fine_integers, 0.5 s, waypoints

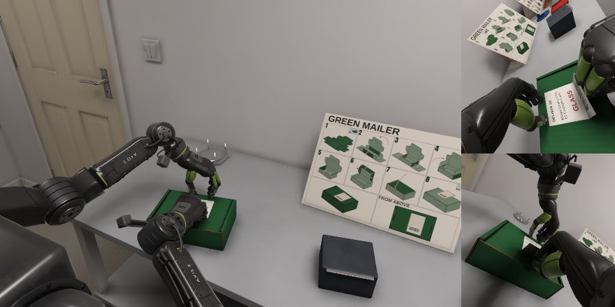R 513 21 899, 47 9 -88, 86 16 48, 0, tips 15 42 122, 17 53 126, 6 44 67, -10 42 59, -21 40 54. L 624 48 902, 1 0 -100, -48 88 -1, 28, tips 14 -24 125, 22 -67 126, 4 -66 125, -12 -66 122, -27 -68 110. Base. Camera -30 -384 1488, 77 40 -50, 45 -89 -1
51345,2119,89892,17761,21294,5539,0,1522,4216,12236,1707,5331,12596,619,4384,6652,-995,4186,5928,-2120,4049,5369,62353,4796,90219,-7784,30376,-82,2767,1410,-2366,12460,2155,-6708,12553,411,-6558,12505,-1233,-6592,12183,-2709,-6823,10953,0,0,0

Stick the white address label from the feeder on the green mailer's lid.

49477,1730,92450,17496,21528,5482,0,1523,4281,12213,1745,4845,12446,620,4385,6697,-991,4158,6068,-2079,4070,5369,62263,4930,89432,-7783,30416,-41,2198,1547,-2864,12461,2062,-6430,12513,408,-6481,12538,-1236,-6588,12186,-2703,-6809,10952,2,1,0
